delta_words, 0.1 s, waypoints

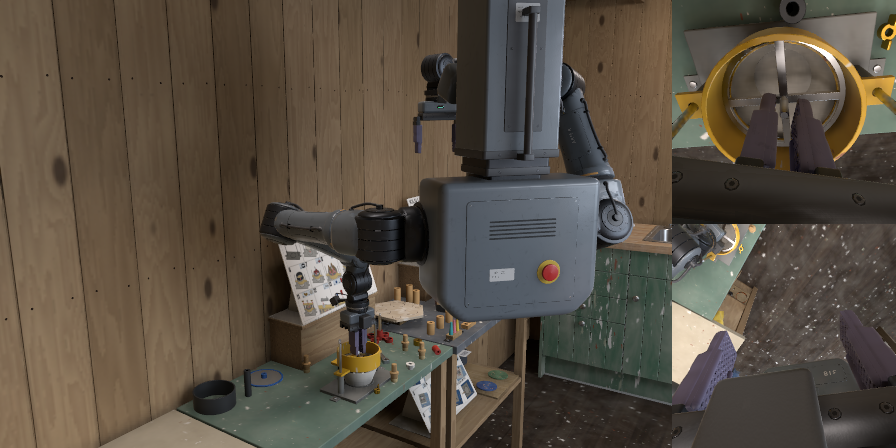R 269 81 1517, 0 100 0, 99 0 16, 94. L 50 665 1558, 0 100 1, 79 -1 61, 17. Base. Camera 774, 0 18 98, 100 2 0

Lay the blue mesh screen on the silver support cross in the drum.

R right 0 L left 13 up 47 away 2 ccw 6 open 17 B500501500
